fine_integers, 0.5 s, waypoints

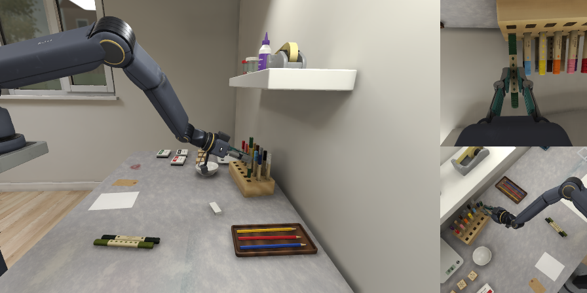R 735 190 146, 89 15 -43, -16 99 1, 15. Camera 598 -452 388, 7 95 -30, 100 -7 2
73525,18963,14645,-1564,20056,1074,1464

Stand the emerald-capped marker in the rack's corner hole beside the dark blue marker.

73612,18948,12519,-1318,20049,952,15
